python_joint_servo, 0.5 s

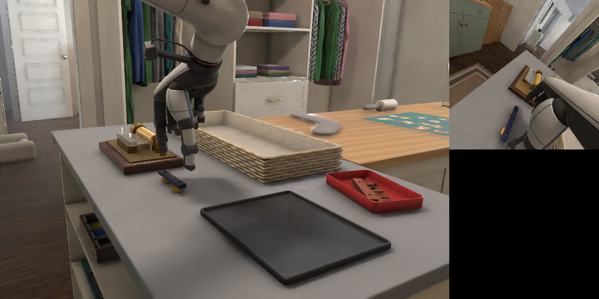R joints 35 13 94 15 85 -120, 565 -187 75, 1 0 -100, 67 74 1, 73, tips 21 3 177, 21 132 179, 9 62 103, -14 57 91, -30 56 83. Torso joints 369. Camera -135 -503 287, 92 28 -26, 29 -96 2
arm.servo_j([0.612, 0.235, 1.638, 0.255, 1.489, -2.099])
arm.gripper.move(0.073)
arm.move_thumb(0.021, 0.003, 0.177)
arm.move_index(0.021, 0.132, 0.179)
arm.move_middle(0.009, 0.062, 0.103)
arm.move_ring(-0.014, 0.057, 0.091)
arm.move_little(-0.030, 0.056, 0.083)
torso.move(0.369)

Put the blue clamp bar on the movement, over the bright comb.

arm.servo_j([0.616, 0.243, 1.651, 0.255, 1.473, -2.107])
arm.gripper.move(0.081)
arm.move_thumb(0.021, -0.004, 0.177)
arm.move_index(0.021, 0.136, 0.178)
arm.move_middle(0.009, 0.062, 0.106)
arm.move_ring(-0.014, 0.057, 0.094)
arm.move_little(-0.030, 0.055, 0.085)
